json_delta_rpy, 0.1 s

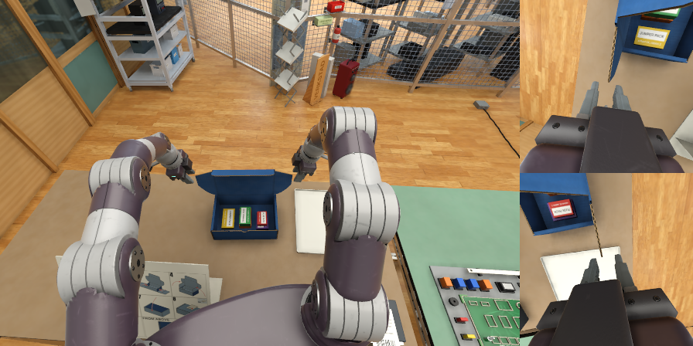R 533 -329 204, 18 13 -97, 95 -28 14, 31. L 643 65 203, 18 -23 -96, -93 27 -24, 29. Base. Camera 18 -24 917, 61 -18 -77, -29 -96 0

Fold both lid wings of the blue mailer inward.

{"right": {"position": {"x": 1.9, "y": 10.2, "z": -0.5}, "grip": 0.28}, "left": {"position": {"x": -3.9, "y": -9.5, "z": -0.1}, "grip": 0.28}}
